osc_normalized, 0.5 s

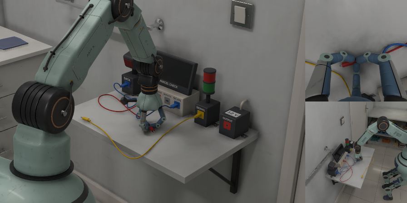R 510 -3 778, -1 0 -100, 100 6 -1, 5, tips 0 -12 131, 7 4 129, -9 6 131. Base. Camera -916 -806 1666, 79 44 -43, 49 -87 1

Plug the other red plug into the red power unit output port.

[0.000, 0.000, 0.094, 0.000, 0.000, 0.000, 1.00, 0.000, 0.011, 0.003, -0.011, -0.003, 0.001, 0.008, -0.006, -0.001, 0.000, 0.000, 0.000]
